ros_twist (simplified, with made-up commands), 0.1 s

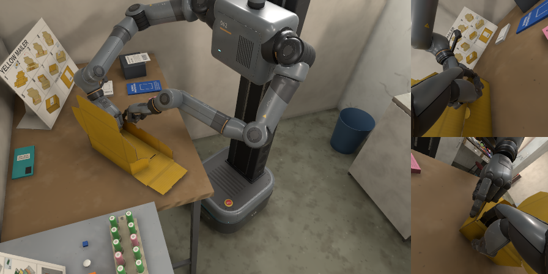R 558 -232 838, 11 3 -99, -26 96 0, 21, tips 17 28 123, 25 66 124, 6 64 123, -13 42 56. L 491 -169 853, 35 -8 -93, -44 87 -23, 0, tips 35 -77 94, 29 -109 121, 6 -40 64, -13 -37 59. Base. Camera 909 672 1743, -49 -49 -72, -75 66 5

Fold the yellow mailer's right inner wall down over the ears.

right_twist: {linear: {x: 0.000, y: 0.000, z: 0.000}, angular: {x: 0.00, y: 0.00, z: 0.00}}
right_gripper: {position: 0.025}
right_thumb: {thumb_x: 0.000, thumb_y: 0.000, thumb_z: 0.000}
right_index: {index_x: 0.000, index_y: 0.000, index_z: 0.000}
right_middle: {middle_x: 0.000, middle_y: 0.018, middle_z: 0.001}
right_ring: {ring_x: 0.001, ring_y: 0.005, ring_z: 0.010}
left_twist: {linear: {x: 0.000, y: 0.000, z: 0.000}, angular: {x: 0.00, y: 0.00, z: 0.00}}
left_gripper: {position: 0.000}
left_thumb: {thumb_x: 0.000, thumb_y: 0.000, thumb_z: 0.000}
left_index: {index_x: 0.000, index_y: 0.000, index_z: 0.000}
left_middle: {middle_x: 0.000, middle_y: 0.000, middle_z: 0.000}
left_ring: {ring_x: 0.000, ring_y: 0.000, ring_z: 0.000}
cmd_vel: {linear: {x: 0.000, y: 0.000}, angular: {z: 0.00}}
